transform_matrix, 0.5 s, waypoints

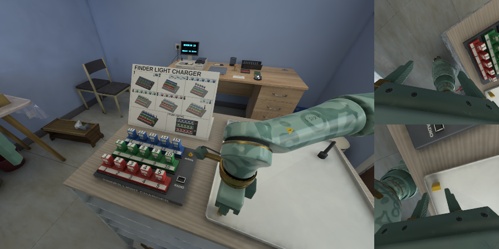R 329 -127 81, 0 0 -100, 87 -49 0, 40. L 380 377 231, 0 0 -100, 34 -94 0, 110. Base. Head -7 39. Camera 175 -10 468, 78 -9 -62, -11 -99 0
right matrix: 0.490 0.872 -0.003 0.329 0.872 -0.490 0.004 -0.127 0.002 -0.005 -1.000 0.081; gripper: 0.040
left matrix: 0.940 0.341 -0.004 0.380 0.341 -0.940 0.002 0.377 -0.003 -0.004 -1.000 0.231; gripper: 0.110
base: 0.000 0.000 0.000
head: -0.114 0.674

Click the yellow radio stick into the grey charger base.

right matrix: 0.494 0.870 -0.002 0.329 0.870 -0.494 0.001 -0.126 0.000 -0.002 -1.000 0.034
left matrix: 0.940 0.341 -0.004 0.380 0.341 -0.940 0.003 0.377 -0.003 -0.004 -1.000 0.231
